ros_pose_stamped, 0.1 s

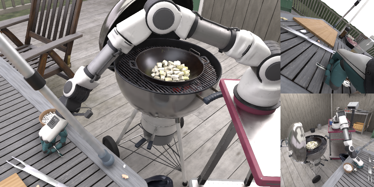R 1012 79 735, 4 4 -100, 69 72 5, 0, tips 18 37 105, 19 53 107, 6 43 69, -10 40 61. Camera 738 741 1508, -2 -80 -60, -100 -1 5
pose: {position: {x: 1.0115, y: 0.0786, z: 0.7347}, orientation: {x: 0.372, y: 0.928, z: 0.025, w: 0.010}}
gripper: {position: 0.0000}
thumb: {thumb_x: 0.0177, thumb_y: 0.0369, thumb_z: 0.1046}
index: {index_x: 0.0190, index_y: 0.0529, index_z: 0.1067}
middle: {middle_x: 0.0064, middle_y: 0.0433, middle_z: 0.0692}
ring: {ring_x: -0.0100, ring_y: 0.0402, ring_z: 0.0613}

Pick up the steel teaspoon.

pose: {position: {x: 1.0110, y: 0.0784, z: 0.7351}, orientation: {x: 0.372, y: 0.928, z: 0.024, w: 0.010}}
thumb: {thumb_x: 0.0186, thumb_y: 0.0456, thumb_z: 0.1003}
index: {index_x: 0.0213, index_y: 0.0436, index_z: 0.1023}
middle: {middle_x: 0.0063, middle_y: 0.0433, middle_z: 0.0662}
ring: {ring_x: -0.0100, ring_y: 0.0412, ring_z: 0.0583}
